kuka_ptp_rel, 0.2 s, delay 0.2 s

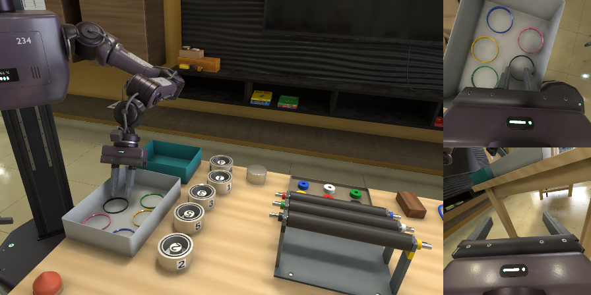R joints 7 58 -59 88 1 49 -135, 398 -144 664, 37 93 -7, 90 -38 -21, 110. L joints 43 49 -43 107 -72 -26 -96, 531 152 790, 38 -33 -86, -64 -77 0, 27. Torso joints 605. Camera 1235 -18 1283, -73 51 -46, 55 83 4

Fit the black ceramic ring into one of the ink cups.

L: PTP_REL {A1 0.59, A2 -0.64, A3 -0.32, A4 -1.61, A5 0.31, A6 2.59, A7 -5.14}
